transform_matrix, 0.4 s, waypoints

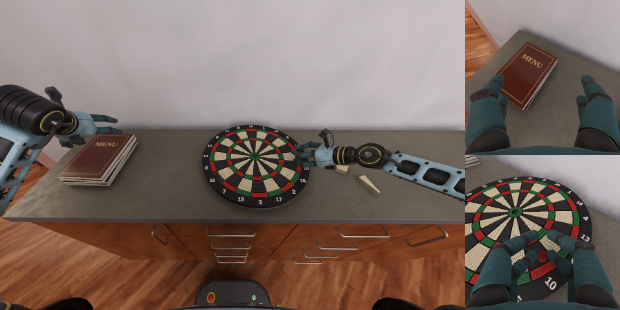R 540 -250 89, 59 57 -58, 69 -72 0, 11, tips 19 -14 131, 19 14 131, -19 15 131, -19 -14 131. L 510 434 218, 61 35 -71, 50 -87 0, 112, tips 19 66 131, 19 -66 131, -19 -66 131, -19 66 131. Base. Head 0 47. Camera 133 0 522, 68 0 -73, 0 -100 0
right matrix: 0.418 0.693 0.587 0.540 0.399 -0.721 0.567 -0.250 0.816 -0.003 -0.578 0.089; gripper: 0.011; thumb: 0.019 -0.014 0.131; index: 0.019 0.014 0.131; middle: -0.019 0.015 0.131; ring: -0.019 -0.014 0.131
left matrix: 0.611 0.500 0.614 0.510 0.355 -0.866 0.352 0.434 0.707 0.003 -0.707 0.218; gripper: 0.112; thumb: 0.019 0.066 0.131; index: 0.019 -0.066 0.131; middle: -0.019 -0.066 0.131; ring: -0.019 0.066 0.131
base: 0.000 0.000 0.000
head: 0.000 0.821

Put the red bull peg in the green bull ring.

right matrix: 0.326 0.821 0.469 0.572 0.472 -0.571 0.672 -0.135 0.819 0.002 -0.573 0.085; middle: -0.019 0.012 0.129; ring: -0.019 -0.012 0.131
left matrix: 0.612 0.499 0.614 0.510 0.355 -0.866 0.351 0.435 0.707 0.003 -0.707 0.218
